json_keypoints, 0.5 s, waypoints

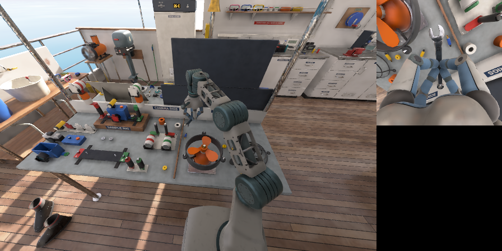R 625 244 207, 0 -1 -100, 95 30 0, 10, tips 0 -15 154, 14 0 154, 0 14 155, -13 0 154. Base. Head 9 45. Camera 21 178 737, 70 11 -71, 16 -99 0
{"arm": {"points": [625.7, 245.0, 326.6, 611.1, 239.9, 206.6, 639.8, 248.8, 206.5], "thumb": [0.0, -14.7, 154.3], "index": [13.6, 0.0, 154.0], "middle": [0.0, 14.4, 154.5], "ring": [-13.2, 0.0, 154.1]}, "base": [0.0, 0.0, 0.000], "head": [0.162, 0.785]}

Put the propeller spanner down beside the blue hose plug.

{"arm": {"points": [626.3, 244.2, 206.6, 617.2, 241.3, 86.5, 636.5, 246.6, 86.6], "thumb": [0.0, -2.4, 147.4], "index": [-6.9, 0.0, 140.7], "middle": [0.0, -7.7, 141.1], "ring": [7.2, 0.0, 140.8]}}
